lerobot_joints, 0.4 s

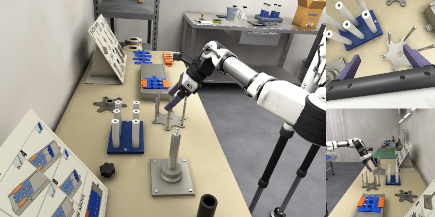R joints -37 91 86 127 117 76 -63, 695 -234 133, 49 -28 -83, -49 -87 0, 103. Torso joints 672. Camera 1017 438 546, -34 -78 -52, -93 36 7
{"j1.pos": -36.8, "j2.pos": 90.6, "j3.pos": 86.1, "j4.pos": 126.5, "j5.pos": 117.4, "j6.pos": 76.1, "j7.pos": -63.2, "grip.pos": 94, "t1.pos": 671.7}

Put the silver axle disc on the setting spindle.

{"j1.pos": -36.3, "j2.pos": 87.1, "j3.pos": 92.0, "j4.pos": 125.4, "j5.pos": 124.0, "j6.pos": 73.4, "j7.pos": -64.1, "grip.pos": 38, "t1.pos": 671.7}
